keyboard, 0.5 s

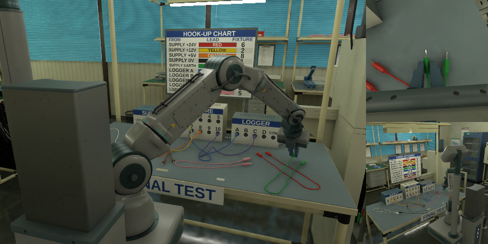R 461 427 1015, 30 87 40, 80 0 -60, 10. Base. Camera 466, 0 28 96, 100 0 0

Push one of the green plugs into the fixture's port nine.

> a82 r45 w49 q5 x10
